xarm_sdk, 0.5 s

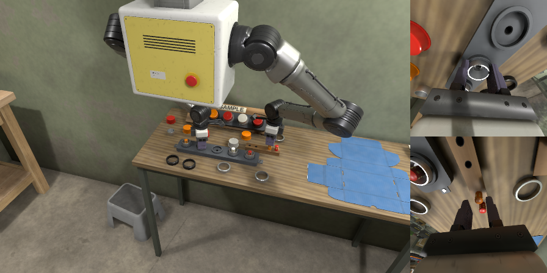R 304 -290 73, 0 0 -100, 100 -9 0, 30. L 213 24 46, 0 0 -100, -91 -42 0, 39. Base. Camera -797 -351 914, 75 26 -61, 32 -95 -1
right.set_servo_cartesian([304.0, -289.5, 73.1, 179.8, 0.1, 84.8])
right.set_gripper_position(271)
left.set_servo_cartesian([213.0, 23.5, 46.3, 179.9, -0.2, -65.1])
left.set_gripper_position(351)
base.move(0.0, 0.0, 0.0)

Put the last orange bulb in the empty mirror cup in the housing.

right.set_servo_cartesian([304.5, -289.2, 65.2, 179.7, 0.1, 84.8])
left.set_servo_cartesian([212.7, 23.9, 45.2, 179.9, -0.2, -65.1])
left.set_gripper_position(298)
base.move(0.1, 0.1, 0.0)
